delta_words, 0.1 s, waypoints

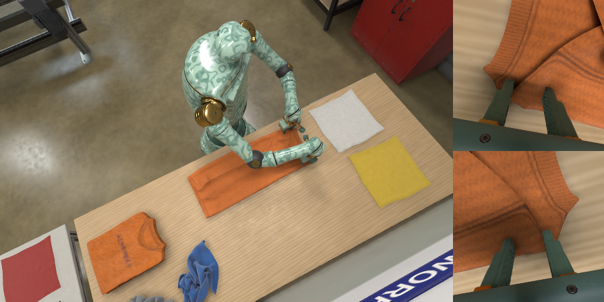R 313 1372 453, 0 100 -1, 90 1 43, 37. L 229 1373 644, 0 100 0, -90 0 -44, 38. Base. Camera 2189, -9 93 36, 100 9 0

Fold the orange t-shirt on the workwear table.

R down 2 cw 1 close 4 L down 2 tipaway 0 close 6 B500500501
